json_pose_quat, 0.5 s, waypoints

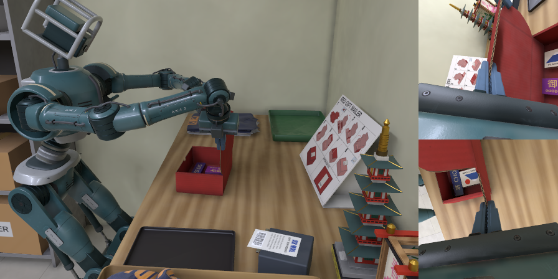R 624 -170 199, -1 44 -90, 100 -2 -2, 2. L 586 48 246, 65 -72 -26, -37 0 -93, 2. Base. Camera 785 -1233 617, -17 92 -35, 98 18 -1
{"right": {"position": [0.624, -0.170, 0.199], "rotation": [0.165, -0.698, -0.680, -0.155], "gripper": 0.002}, "left": {"position": [0.586, 0.048, 0.246], "rotation": [0.140, -0.384, 0.694, -0.592], "gripper": 0.002}, "base": [0.000, 0.000, 0.000]}

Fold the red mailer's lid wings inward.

{"right": {"position": [0.623, -0.170, 0.199], "rotation": [0.169, -0.697, -0.680, -0.153], "gripper": 0.000}, "left": {"position": [0.585, 0.049, 0.238], "rotation": [0.204, -0.332, 0.678, -0.624], "gripper": 0.000}}
